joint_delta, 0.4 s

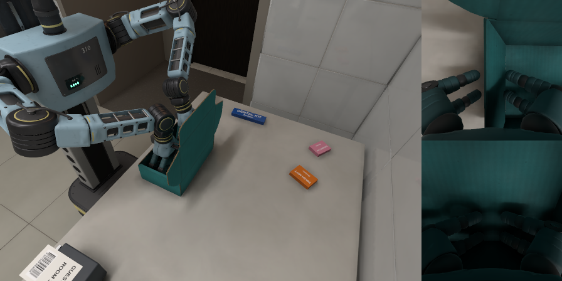R joints 93 16 -107 85 -85 73 -26, 479 -25 -4, 0 1 -100, 6 -100 -1, 24, tips 19 -21 110, 19 20 109, -19 20 109, -19 -21 109. L joints 116 27 -131 108 -100 51 -3, 516 113 25, 38 0 -93, 6 -100 3, 35, tips 19 27 113, 19 -25 113, -19 -25 113, -19 26 113. Torso joints 583. Base. Camera 865 -425 684, -33 61 -72, 86 50 4

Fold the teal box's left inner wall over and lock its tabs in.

R493499495495497495498503t500500502i500504503m500507505r500496503 L472483521479492554502495t500497498i500504498m500504498r500494498 T498 B500500500
